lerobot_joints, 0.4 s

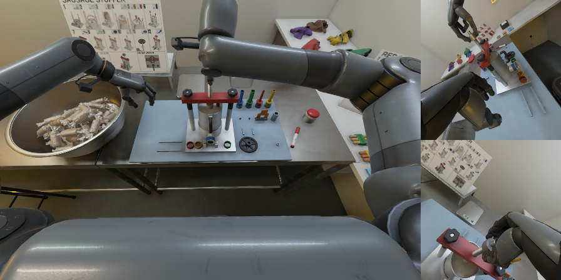R joints 77 46 -65 115 52 -90 82, 572 -2 332, 0 0 -100, 100 -1 0, 23, tips 15 24 124, 25 65 124, 6 64 126, -13 40 63. L joints 42 79 -40 106 111 -63 -43, 549 258 233, 0 0 -100, -31 95 0, 42, tips 17 -17 123, 26 -77 124, 6 -76 124, -13 -41 66. Torso joints 775. Base. Head 0 58. Camera 119 -1 655, 52 0 -85, -1 -100 0
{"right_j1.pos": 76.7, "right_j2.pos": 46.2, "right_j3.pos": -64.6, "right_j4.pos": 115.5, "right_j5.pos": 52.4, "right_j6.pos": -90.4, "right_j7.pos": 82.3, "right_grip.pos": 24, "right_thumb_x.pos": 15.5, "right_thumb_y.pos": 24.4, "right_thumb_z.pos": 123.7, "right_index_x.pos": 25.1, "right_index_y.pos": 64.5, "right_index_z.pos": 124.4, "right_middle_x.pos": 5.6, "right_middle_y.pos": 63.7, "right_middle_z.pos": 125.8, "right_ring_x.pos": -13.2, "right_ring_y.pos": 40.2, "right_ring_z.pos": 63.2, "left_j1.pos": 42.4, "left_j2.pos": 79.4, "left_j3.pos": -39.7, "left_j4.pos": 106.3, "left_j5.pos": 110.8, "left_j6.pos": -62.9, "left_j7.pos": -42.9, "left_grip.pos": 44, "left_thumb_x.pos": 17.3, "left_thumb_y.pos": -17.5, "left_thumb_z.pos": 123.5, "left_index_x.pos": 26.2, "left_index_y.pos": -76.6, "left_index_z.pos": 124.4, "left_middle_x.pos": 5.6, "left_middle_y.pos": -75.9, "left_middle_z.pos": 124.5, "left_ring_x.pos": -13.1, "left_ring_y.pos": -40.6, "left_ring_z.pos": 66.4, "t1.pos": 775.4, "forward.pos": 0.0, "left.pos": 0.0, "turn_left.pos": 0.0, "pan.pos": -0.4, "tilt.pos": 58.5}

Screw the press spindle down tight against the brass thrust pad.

{"right_j1.pos": 74.1, "right_j2.pos": 52.3, "right_j3.pos": -61.8, "right_j4.pos": 116.8, "right_j5.pos": 60.0, "right_j6.pos": -73.6, "right_j7.pos": 54.2, "right_grip.pos": 32, "right_thumb_x.pos": 16.7, "right_thumb_y.pos": 19.5, "right_thumb_z.pos": 123.7, "right_index_x.pos": 25.2, "right_index_y.pos": 68.2, "right_index_z.pos": 124.3, "right_middle_x.pos": 5.6, "right_middle_y.pos": 67.3, "right_middle_z.pos": 125.4, "right_ring_x.pos": -13.2, "right_ring_y.pos": 40.2, "right_ring_z.pos": 64.5, "left_j1.pos": 42.5, "left_j2.pos": 79.5, "left_j3.pos": -39.6, "left_j4.pos": 106.2, "left_j5.pos": 110.9, "left_j6.pos": -63.1, "left_j7.pos": -42.9, "left_grip.pos": 44, "left_thumb_x.pos": 17.2, "left_thumb_y.pos": -17.8, "left_thumb_z.pos": 123.5, "left_index_x.pos": 26.5, "left_index_y.pos": -77.1, "left_index_z.pos": 124.4, "left_middle_x.pos": 5.6, "left_middle_y.pos": -75.6, "left_middle_z.pos": 124.4, "left_ring_x.pos": -13.3, "left_ring_y.pos": -40.7, "left_ring_z.pos": 65.9, "t1.pos": 773.8, "forward.pos": 0.0, "left.pos": 0.0, "turn_left.pos": 0.0, "pan.pos": -0.5, "tilt.pos": 58.4}
